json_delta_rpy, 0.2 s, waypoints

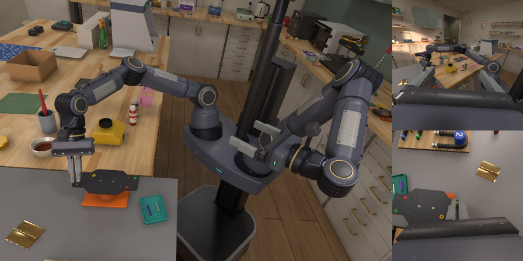R 685 -123 90, 25 42 -87, 86 -52 0, 5. L 358 215 341, 7 -100 -7, -100 -6 -3, 110. Camera 848 453 702, -62 -52 -59, -71 69 14

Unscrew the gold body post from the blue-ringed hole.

{"right": {"position": {"x": 1.4, "y": 0.5, "z": 0.1}, "rotation": {"roll": 0.3, "pitch": -0.4, "yaw": 20.5}, "grip": 0.00}, "left": {"position": {"x": -0.1, "y": 0.0, "z": 0.0}, "rotation": {"roll": 0.0, "pitch": -0.1, "yaw": 0.0}}}
